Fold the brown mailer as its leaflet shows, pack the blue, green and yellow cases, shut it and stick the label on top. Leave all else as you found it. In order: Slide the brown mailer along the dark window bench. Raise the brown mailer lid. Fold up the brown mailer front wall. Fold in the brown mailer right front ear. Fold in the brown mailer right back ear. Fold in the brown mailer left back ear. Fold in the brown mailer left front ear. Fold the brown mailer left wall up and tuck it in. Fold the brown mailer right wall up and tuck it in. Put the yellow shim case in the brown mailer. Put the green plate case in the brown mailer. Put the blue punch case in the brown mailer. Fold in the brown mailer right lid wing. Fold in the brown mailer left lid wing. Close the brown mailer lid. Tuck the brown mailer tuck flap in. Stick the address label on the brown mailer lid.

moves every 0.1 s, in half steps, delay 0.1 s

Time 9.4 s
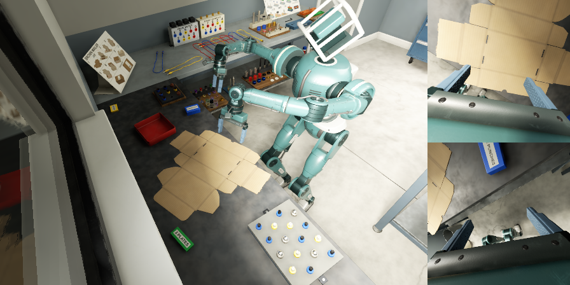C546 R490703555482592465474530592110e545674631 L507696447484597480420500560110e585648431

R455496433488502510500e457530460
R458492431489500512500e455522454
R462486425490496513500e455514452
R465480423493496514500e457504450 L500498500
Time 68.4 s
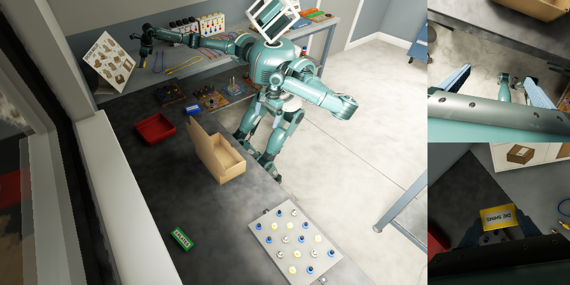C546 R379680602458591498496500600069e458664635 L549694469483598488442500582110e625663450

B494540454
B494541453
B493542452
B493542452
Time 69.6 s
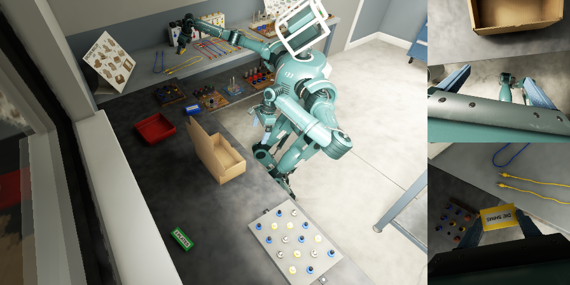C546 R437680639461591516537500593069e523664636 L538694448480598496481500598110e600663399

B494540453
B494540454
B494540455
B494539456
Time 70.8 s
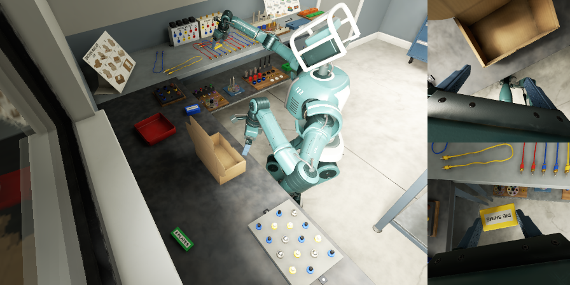C546 R496680648469591529568500573069e576664615 L522694434480598504518500598110e561663366

B496525471
B496523474
B496521476
B497518478
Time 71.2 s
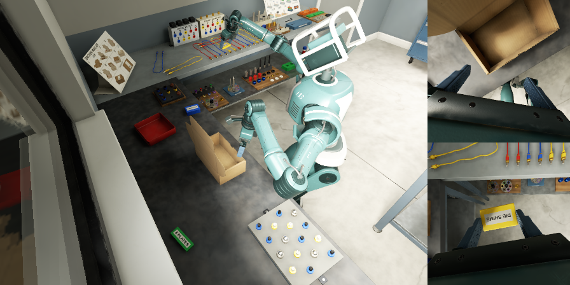C546 R510680647471591531574500568069e587664607 L518694431480598505526500597110e551663361

B497516480
B497515483
B498513486
B498510489
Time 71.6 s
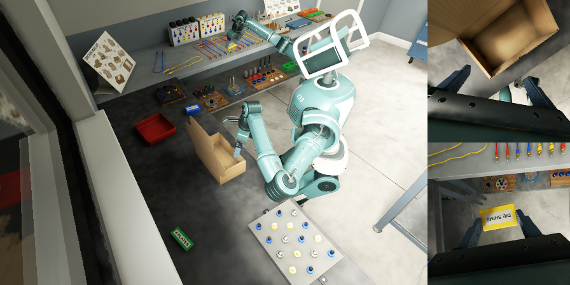C546 R519680646473591532577500563069e594664601 L515694430481598507531500595110e544663357

B499508491
B499506493
hold
B499501499
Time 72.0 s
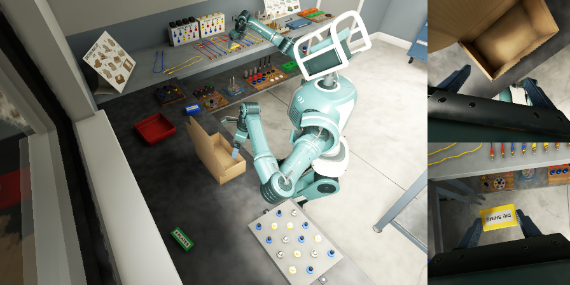C546 R523680645474591533579500561069e597664598 L513694429481598507533500594110e540663356

hold
hold
hold
hold
hold
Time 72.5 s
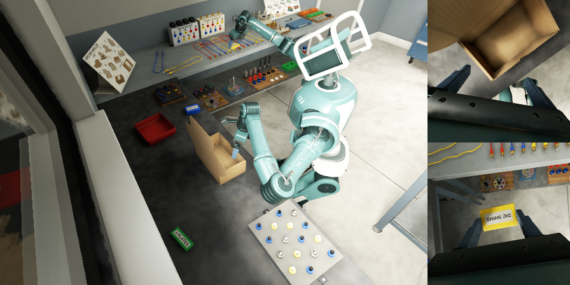C546 R523680645474591533579500561069e598664598 L514694429481598507533500594110e540663356

R496500454499492498500 L521504459500472500500
R491500407496486495500 L540506420500446500500
R490498381496484493500 L551508398501432502500
R490498381495482494500 L551508398500432500500
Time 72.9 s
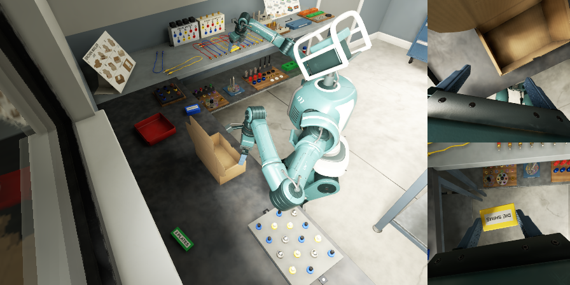C546 R521680633474592531575499566069e599665599 L519695419479598502509500600110e547665351

R490502384495482494500 L550510400499432498500
R491502385493482495500 L545508401499432498500
R489500382495482494500 L531510397500432500500
R489500382495482494500e481486492 L516512394500432500500e605516483
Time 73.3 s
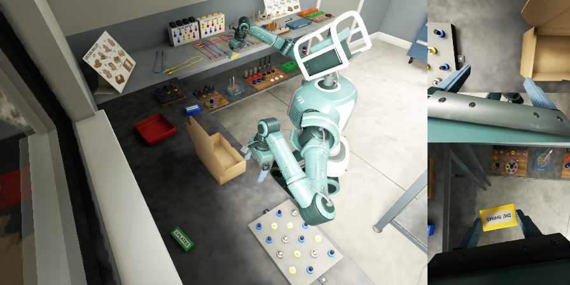C546 R519680610474593524566499575069e599666599 L529697398481598492461499592110e568672342

R490500384495482494500e482472491 L490512394499432498500e585492490
R490498384495482494500e480464488 L470510398499432498500
R490500384495482494500e474466485 L448510405498434501500
R488502385495482494500e469470481 L433512412498434501500
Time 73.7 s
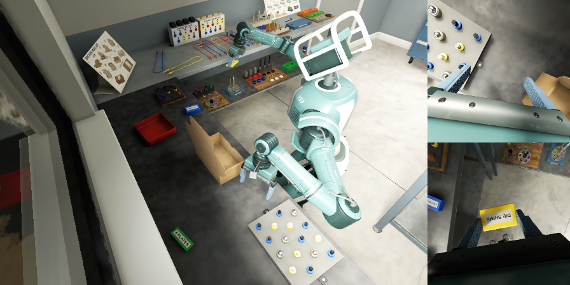C546 R517680585476595519555498583069e595662597 L526699376488598485422500562110e586672339

R488500385495482494500e463472476 L423514419498432501500
R488500385495482494500e456476472 L416514426498432501500
R490500384495482494500e455470467 L409518440498434501500
R491500385495482494500e455470464 L399520453500434500500
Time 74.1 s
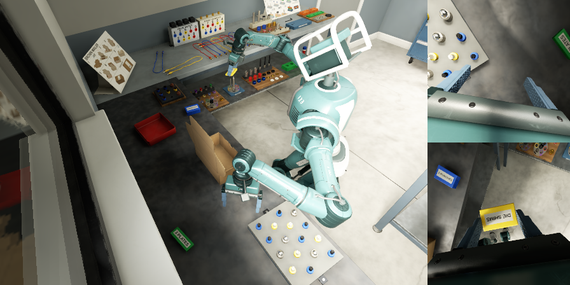C546 R515680561478597513544498590069e587656592 L510702359497598480402500518110e579671340

R490500387495482494500 L393524471498434501500
R489502392495484494500 L389526488498432501500
R493500431 L387528505500432503500
R498500476497496500500 L388530515500434503500
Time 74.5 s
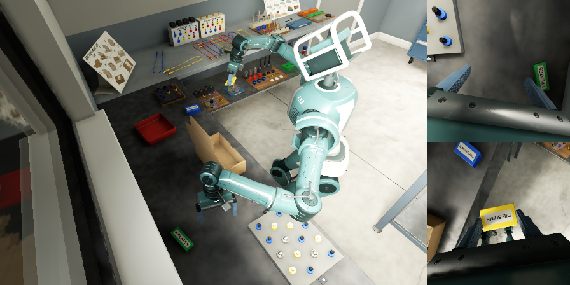C546 R512680538481598507533499594069e576651583 L489707353508598481405501469110e559670345

L388528522498434501500
L395526524498438501500
L430518519498460501500
hold
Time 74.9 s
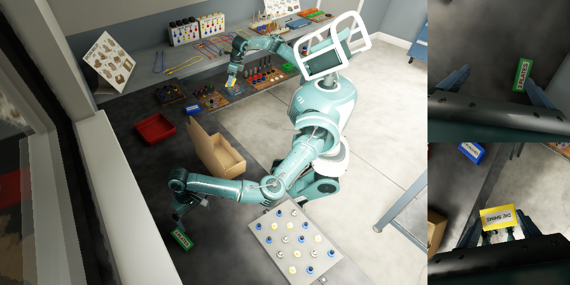C546 R512680538480598506532500595069e575651582 L468713356516598486429501430110e536671359

hold
L497498503500502503500
L494506499
L489526486
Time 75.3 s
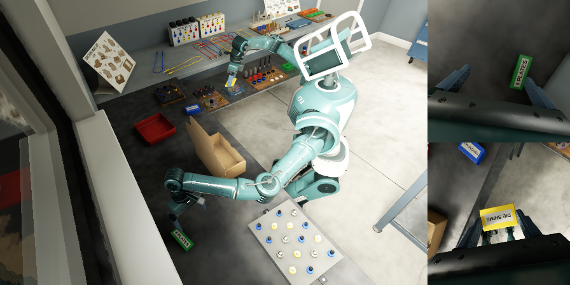C546 R512680538480598506532500595069e575651582 L467713356515598486430500428110e532671362

L480548472500502500500
L476562465
L475560466500504500500
L485548479
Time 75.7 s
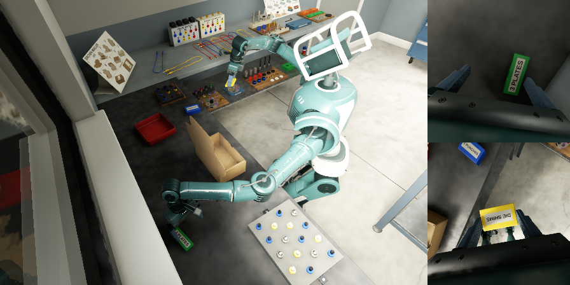C546 R512680538480598506532500595069e575651582 L463723351515598485430500429110e530674365

L494536492500500500460
L500520500500500500460
L500506500501500502460
L500500500501500502460
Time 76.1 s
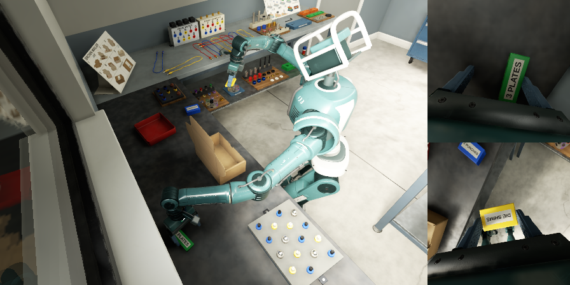C546 R512680538480598506532500595069e575651582 L461730349515598485429500430092e527676367

L500500500500500500460
L500500500500500500460
L500498500500500500461
hold
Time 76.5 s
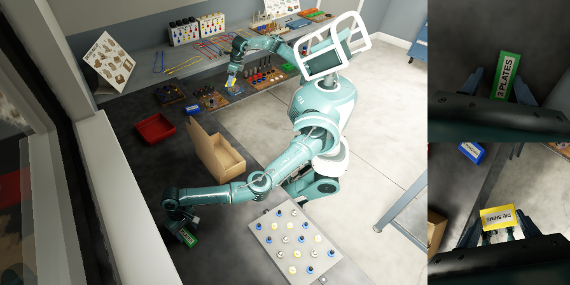C546 R512680538480598506532500595069e575651582 L461730349515598486429500430056e527676367

L501500502
hold
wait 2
L500498500500500500492
L504486502
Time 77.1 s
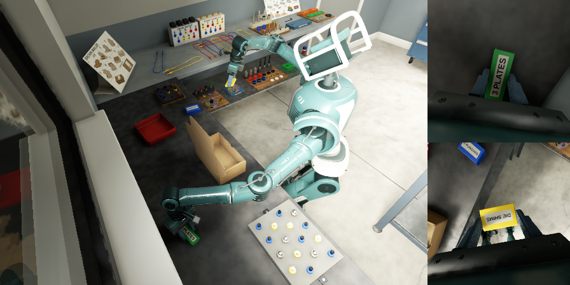C546 R512680538480598506532500595069e575651582 L461730349515598486429500430038e528676367

L513466503500502500500
L535438505500514500500
L559420506500528500500
L585426500500544500500
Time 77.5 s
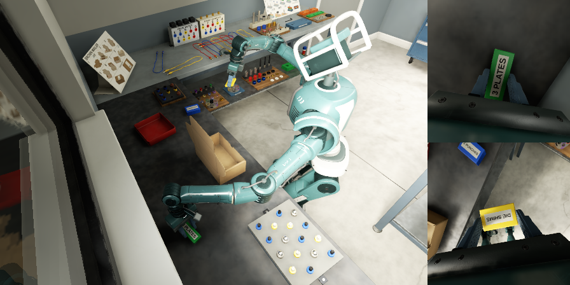C546 R512680538480598506532500595069e575651582 L464723350514598485426500432038e531674363

L600444493500556500500
L609456488499564498500
L612462491500566497500
L612464501500566497500
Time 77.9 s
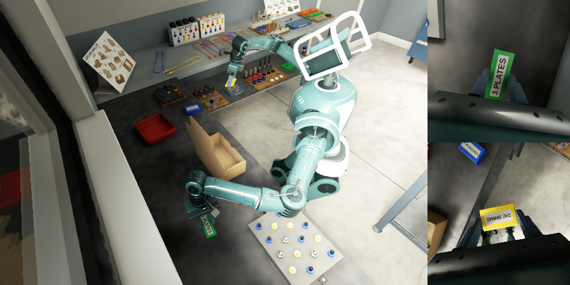C546 R512680538480598506532500595069e575651582 L484710349507598480407499464037e552671347

L610466514502566499500e613496467
L606468532502566499500e610494479
L603472550500566497500e602484489
R500500500 L593476566500566497500e593468496
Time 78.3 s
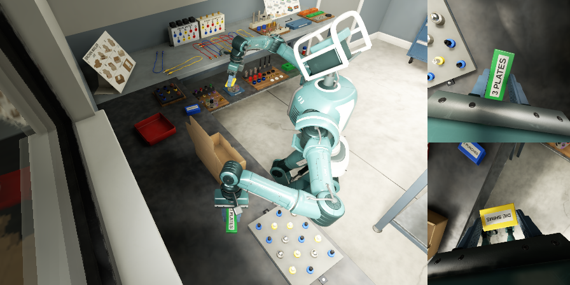C546 R512680538480598506532500595069e575651582 L506703351497598479401499510037e576669340

L585480578500568497500e585460503
L574482587502566499500e567454509
L563484596502566499500e546466509
L545486605502566499500
